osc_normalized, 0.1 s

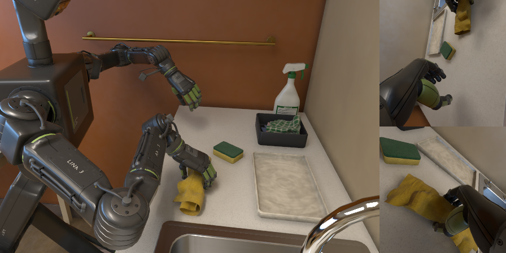R 449 -96 936, 3 7 -100, 99 -12 3, 46, tips 15 17 124, 21 78 125, 4 77 125, -13 75 122, -28 74 109. L 439 242 1041, 32 22 -92, -57 82 0, 42, tips 15 -19 124, 21 -75 125, 4 -76 126, -13 -76 122, -28 -77 109. Base. Camera 382 -795 1483, 6 89 -46, 100 -6 0

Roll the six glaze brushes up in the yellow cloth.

[0.013, 0.000, 0.024, 0.000, 0.000, 0.000, 0.36, 0.000, 0.000, 0.000, 0.000, 0.000, 0.000, 0.000, 0.000, 0.000, 0.000, 0.000, 0.000, 0.000, 0.000, 0.000, 0.000, 0.000, 0.000, 0.000, 0.000, 0.000, 0.14, 0.000, 0.000, 0.000, 0.000, 0.000, 0.000, 0.000, 0.000, 0.000, 0.000, 0.000, 0.000, 0.000, 0.000, 0.000, 0.000, 0.000, 0.000]
